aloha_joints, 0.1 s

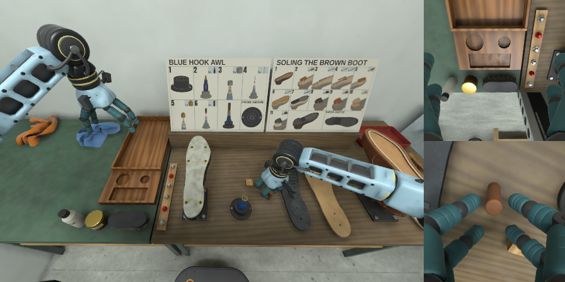R joints 59 55 -82 112 -113 80 122, 412 -205 42, 0 0 -100, -43 90 0, 26, tips 19 -21 132, 19 21 131, -19 19 131, -19 -19 131. L joints 78 55 -58 92 -96 113 -56, 497 313 286, 0 0 -100, 0 -100 0, 112, tips 19 66 131, 19 -66 131, -19 -66 131, -19 66 131. Torso joints 726. Base. Camera 133 2 624, 67 1 -74, 2 -100 0
[1.367, 0.963, -1.008, 1.613, -1.678, 1.967, -0.975, 1.00, 0.019, 0.066, 0.131, 0.019, -0.066, 0.131, -0.019, -0.066, 0.131, -0.019, 0.066, 0.131, 1.028, 0.955, -1.428, 1.951, -1.977, 1.403, 2.129, 0.23, 0.019, -0.021, 0.132, 0.019, 0.021, 0.131, -0.019, 0.019, 0.131, -0.019, -0.019, 0.131, 0.726, 0.000, 0.000, 0.000]

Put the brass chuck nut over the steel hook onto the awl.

[1.367, 0.964, -1.008, 1.614, -1.678, 1.967, -0.975, 1.00, 0.019, 0.066, 0.131, 0.019, -0.066, 0.131, -0.019, -0.066, 0.131, -0.019, 0.066, 0.131, 1.054, 0.964, -1.407, 1.978, -1.948, 1.440, 2.136, 0.23, 0.019, -0.021, 0.132, 0.019, 0.022, 0.131, -0.019, 0.021, 0.131, -0.019, -0.020, 0.131, 0.726, 0.000, 0.000, 0.000]
